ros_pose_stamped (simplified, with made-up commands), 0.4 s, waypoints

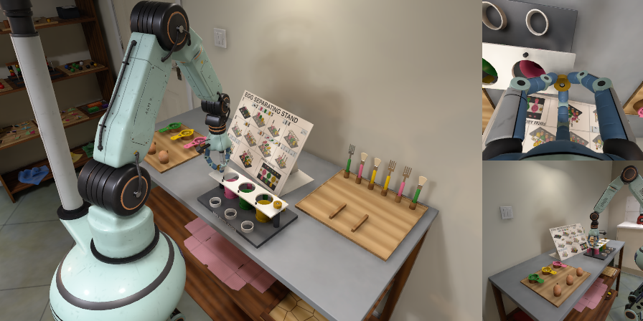R 405 131 935, -1 0 -100, 43 90 0, 20, tips 0 -18 145, 15 8 146, -16 11 145. Base. Camera -199 -613 1596, 58 60 -55, 71 -70 -2
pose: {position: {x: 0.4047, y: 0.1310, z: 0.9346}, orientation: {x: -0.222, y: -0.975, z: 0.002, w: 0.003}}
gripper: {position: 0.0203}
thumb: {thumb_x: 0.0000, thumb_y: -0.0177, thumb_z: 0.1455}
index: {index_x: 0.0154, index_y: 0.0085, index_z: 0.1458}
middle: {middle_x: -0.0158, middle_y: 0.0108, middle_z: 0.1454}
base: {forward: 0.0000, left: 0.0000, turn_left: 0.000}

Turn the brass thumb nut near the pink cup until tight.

pose: {position: {x: 0.4051, y: 0.1300, z: 0.9356}, orientation: {x: -0.622, y: -0.783, z: 0.004, w: 0.005}}
gripper: {position: 0.0060}
thumb: {thumb_x: 0.0000, thumb_y: 0.0006, thumb_z: 0.1355}
index: {index_x: -0.0081, index_y: -0.0047, index_z: 0.1300}
middle: {middle_x: 0.0066, middle_y: -0.0041, middle_z: 0.1303}
base: {forward: 0.0000, left: -0.0002, turn_left: 0.000}
